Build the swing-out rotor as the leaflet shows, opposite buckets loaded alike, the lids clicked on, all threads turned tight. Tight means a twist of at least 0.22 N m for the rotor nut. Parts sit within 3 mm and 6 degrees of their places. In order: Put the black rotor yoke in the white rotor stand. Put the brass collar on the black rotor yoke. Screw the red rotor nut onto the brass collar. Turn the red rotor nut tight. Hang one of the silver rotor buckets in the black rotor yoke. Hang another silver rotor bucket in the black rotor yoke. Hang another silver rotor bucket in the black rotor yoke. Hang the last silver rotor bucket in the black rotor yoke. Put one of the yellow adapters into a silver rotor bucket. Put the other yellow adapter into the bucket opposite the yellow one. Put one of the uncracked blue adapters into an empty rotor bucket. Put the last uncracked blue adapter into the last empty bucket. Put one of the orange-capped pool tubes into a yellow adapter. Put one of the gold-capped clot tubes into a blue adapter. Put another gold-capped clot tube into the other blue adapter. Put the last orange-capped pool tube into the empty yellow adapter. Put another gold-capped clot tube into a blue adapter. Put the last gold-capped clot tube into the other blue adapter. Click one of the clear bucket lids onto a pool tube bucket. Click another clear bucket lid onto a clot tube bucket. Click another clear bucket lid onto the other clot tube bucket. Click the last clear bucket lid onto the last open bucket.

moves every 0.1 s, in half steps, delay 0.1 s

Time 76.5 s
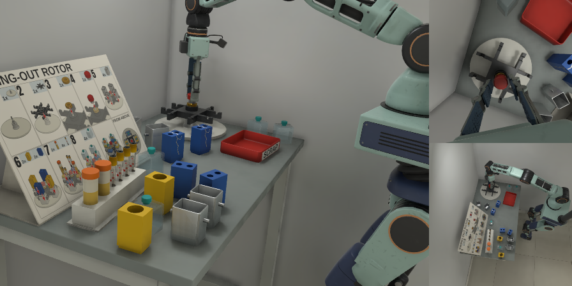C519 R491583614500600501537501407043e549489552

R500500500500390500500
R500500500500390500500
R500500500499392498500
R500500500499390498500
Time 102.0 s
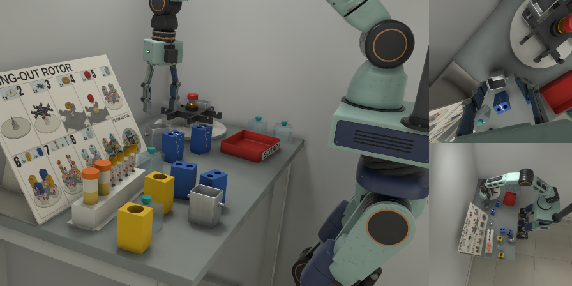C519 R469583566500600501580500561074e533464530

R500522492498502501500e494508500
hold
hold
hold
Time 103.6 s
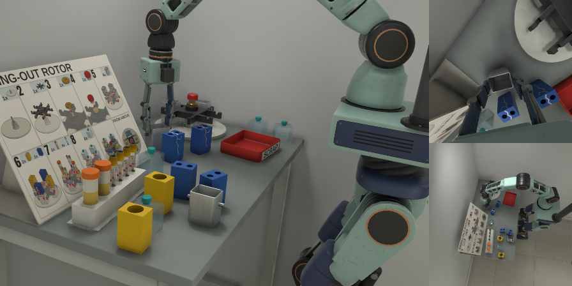C519 R469594563500600500581500559057e529469529

R524428529500490500500
R545418552500484500500
R565426569498478501500
R571442578500474500500
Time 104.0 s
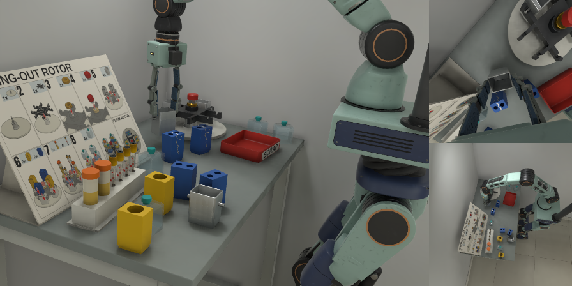C519 R474581569500600500576500565057e536460532

R574454581500472500500
R577460583500470500500
R580468586500470500500
R578478586501470498500
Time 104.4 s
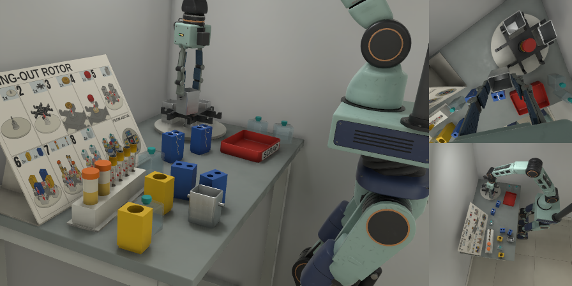C519 R491570587499600500561501579057e548452540

R572500582501472498500
R560520566500478500500
R538532541500486500500
R517532518
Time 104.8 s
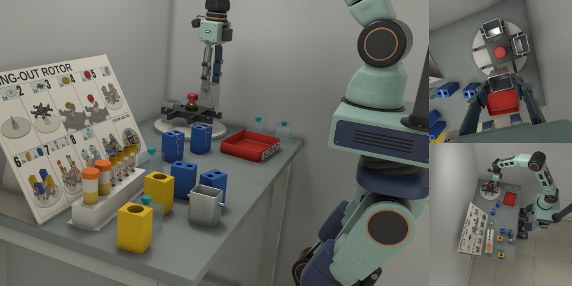C519 R506570604500600499543501590057e555451550

R503518503502498499500
R500504500
hold
hold
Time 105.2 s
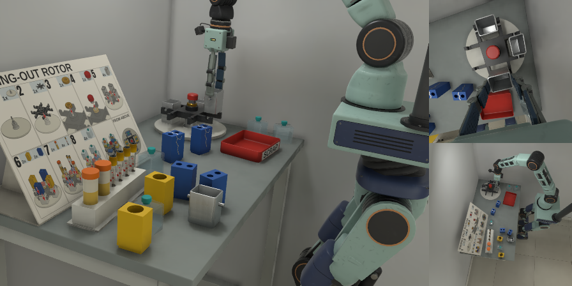C519 R508575606500600500540500591057e554452552

R498502501
R498508501
R500516500
R500522500
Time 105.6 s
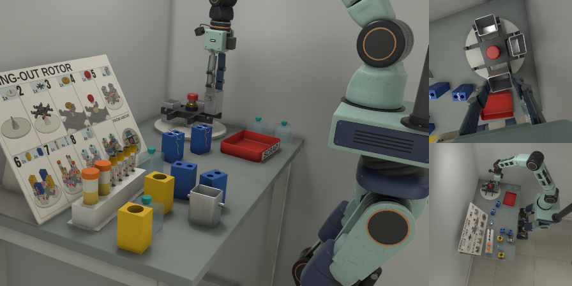C519 R508576607500600500541500591057e553453553

R500534500
R499542498
R499544498
R500538500
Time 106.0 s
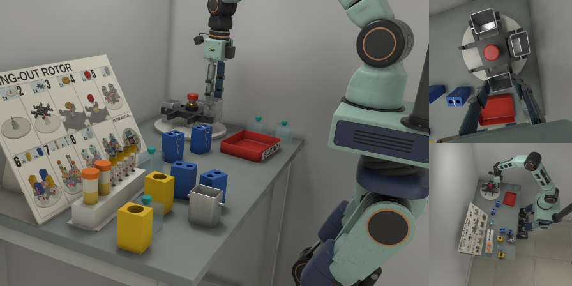C519 R508584606500600500540500591057e551456555

R500526500
R500514500
R502504499
hold
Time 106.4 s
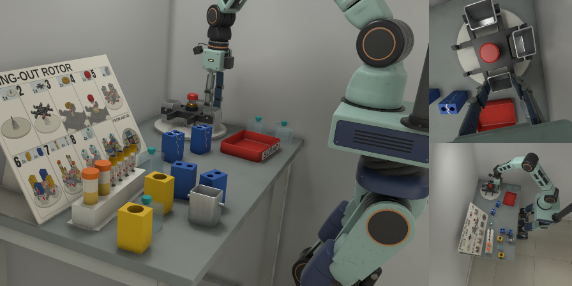C519 R508590606500600500541500591057e548460557

hold
R500498500
R500500500500500500510
hold
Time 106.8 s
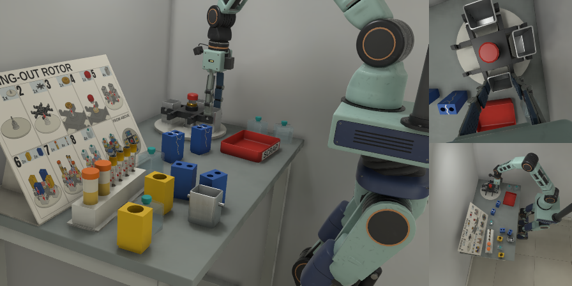C519 R508591606500600500541500591058e548460557

hold
hold
R499498498
R500484500
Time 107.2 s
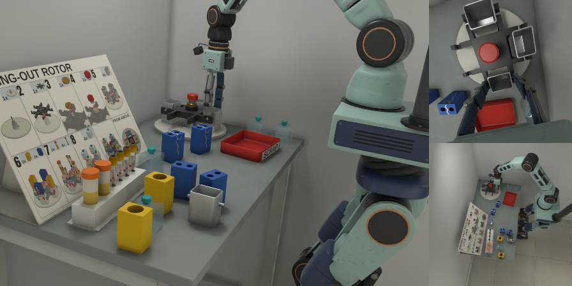C519 R508591606500600500541500591067e548460557

R501468496500498500507
R500462471500490500500
R498466440500482500500
R497480407500472500500e512464447
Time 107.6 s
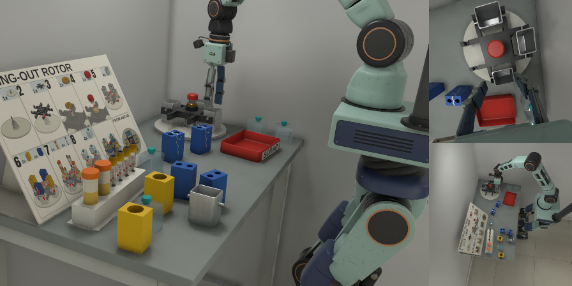C519 R508584602500600500536500593074e551456554

R497494385499464498500
R498500378499462498500
R496500374498462501500
R497500376498462501500
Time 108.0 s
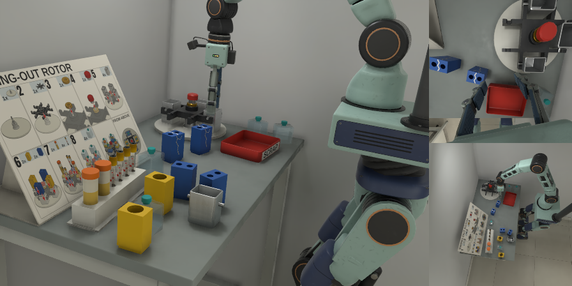C519 R508582577500600500510500600074e554448542

R497500376499460498500
R497500376499460498500
R498500378498462501500
R497500376498462501500
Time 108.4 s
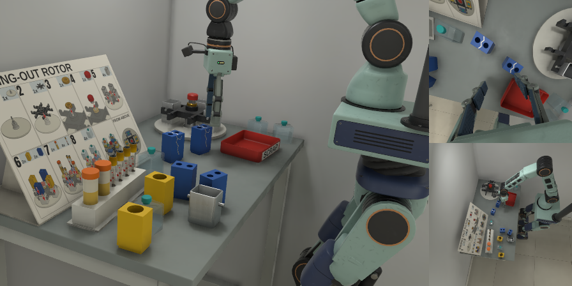C519 R507582550500600501480499598074e557443531

R497500376498462501500
R498500378500462500500
R497500376499462498500
R497500376498462499500
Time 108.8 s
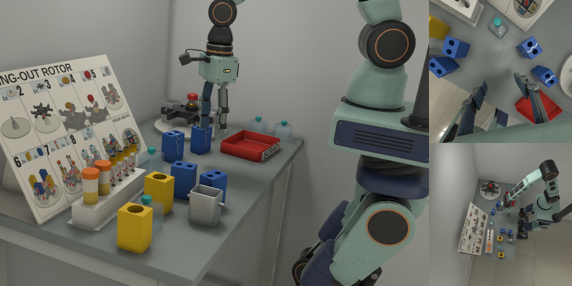C519 R506582522499600501452499588074e559441521

R496500379498462501500
R495500377498462501500
R495500377498462501500
R496500374498460501500
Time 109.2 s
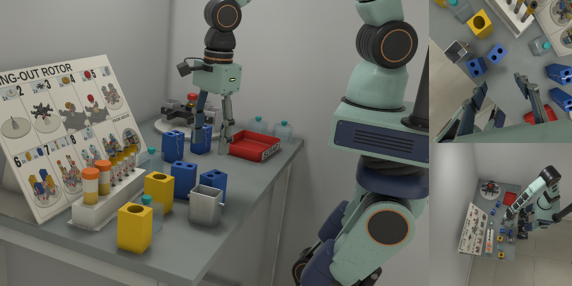C519 R506582495500600500428499570074e557442512

R498500378500462500500
R497506385500464500500
R497514397498468499500
R498522432498478499500
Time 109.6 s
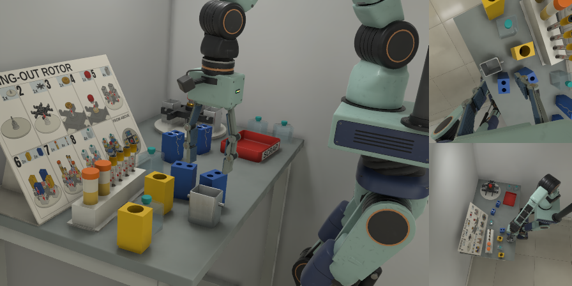C519 R505583469500600501412499547074e553446502

R499526465498488501500
R501516487
hold
hold
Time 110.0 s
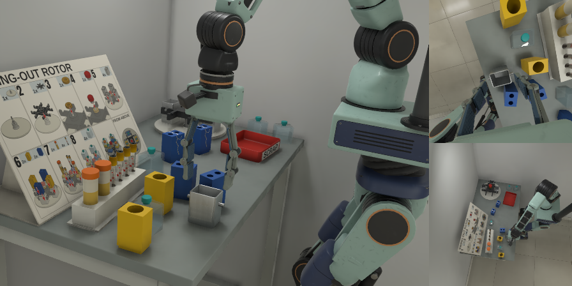C519 R505587462500600500408500539074e549450497

hold
R500520500
R500536500
R500536500
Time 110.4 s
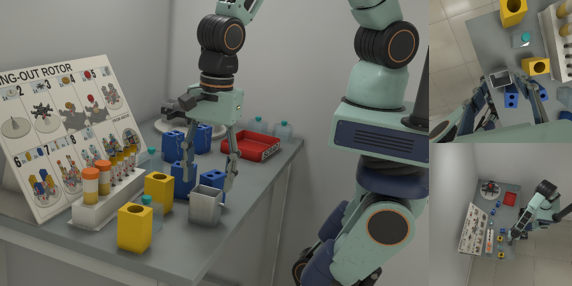C519 R505590462500600500408500539074e548451496

R498524501501500502473
R501512502
hold
hold
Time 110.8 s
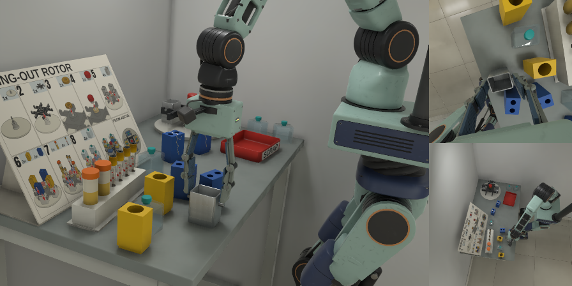C519 R505595462499600500408499540061e546454494

R500500500
hold
R500496500
R499474498
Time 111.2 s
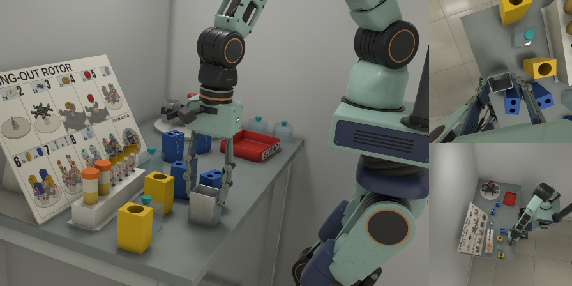C519 R505595462499600500408499540057e546454494

R499446496
R496414493
R493396496e552458523
R483408530e544464533
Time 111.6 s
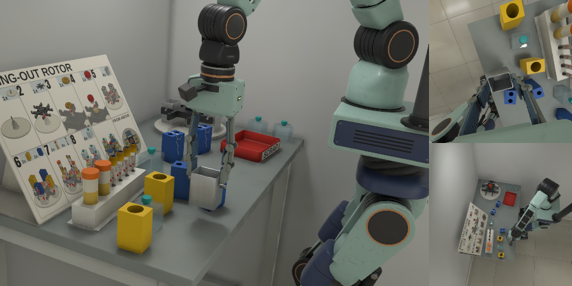C519 R504581461499600500408499539057e551449497

R472436572e529474544
R467462605e518482549
R466478619e509488549
R468488623e502494545
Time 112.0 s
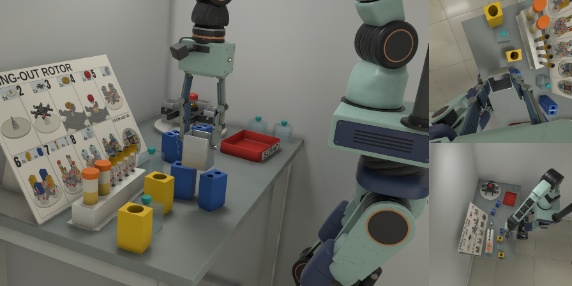C519 R498568478499600500408500540057e559442507

R470492624e500498544
R473496626e495502543
R472500626e493506541
R474502625
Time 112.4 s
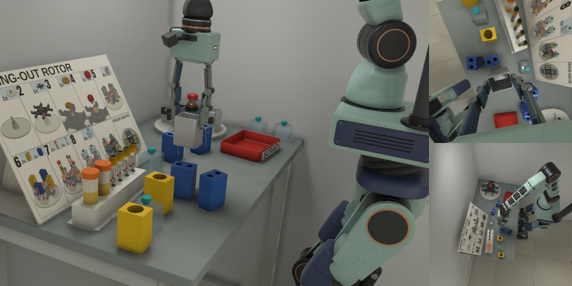C519 R492568506500600500408500539057e559441517

R477502627502502499500
R478502624
R478504622
R479504626
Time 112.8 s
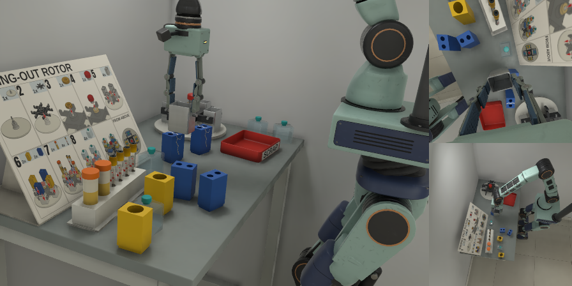C519 R486569533500600500408500540057e556444527

R483504627
R485504627
R487504626
R489506625
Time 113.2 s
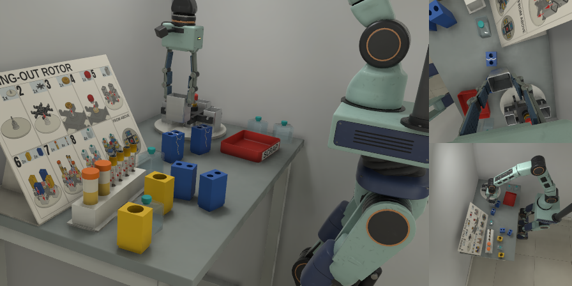C519 R483570562500600500408500540057e552449539

R493506626
R501506622
R508508610
R511512578
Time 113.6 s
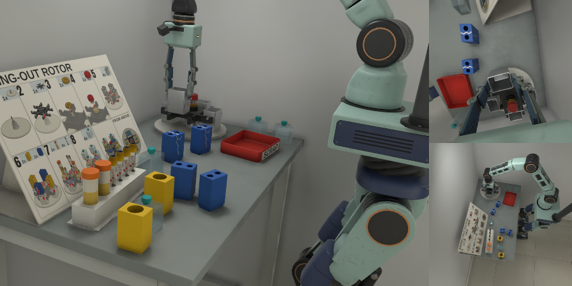C519 R482572589500600500408500540057e549456552

R511514540
R508508514
hold
hold
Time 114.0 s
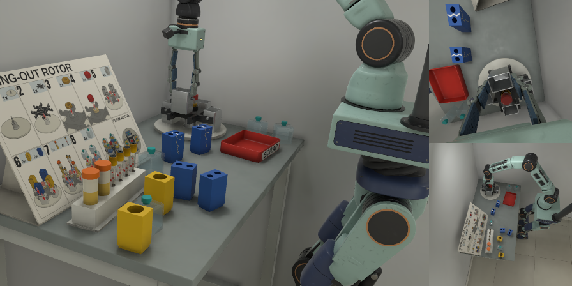C519 R484575597500600501408500540057e548460558

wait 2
R498500499
R498506499
R498514499
R500520500
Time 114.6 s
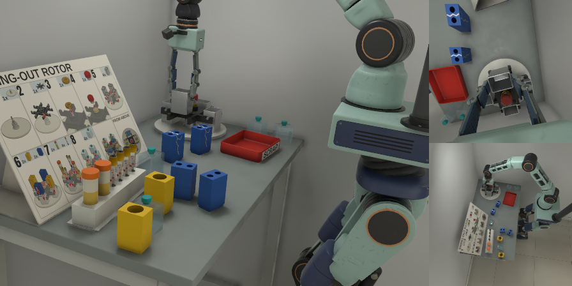C519 R484576597500600501408500540057e548460558

R500532500
R500542500
R502544499
R502538499
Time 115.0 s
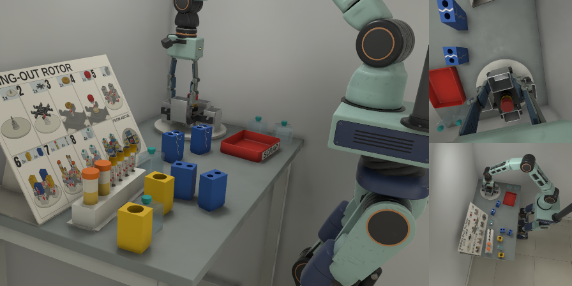C519 R483583597500600500408500540057e546464560

R500526500
R500514500
R500504500
hold
